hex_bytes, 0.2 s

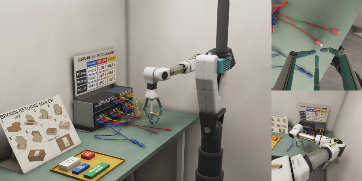R 99 701 1993, 3 100 -3, 79 -4 -61, 19, tips 0 -10 199, 19 11 200, -13 8 199. Base. Camera 781, 0 25 97, 100 0 0

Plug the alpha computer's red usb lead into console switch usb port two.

8028088737F48097ECE40800800800800800800800800800800800800
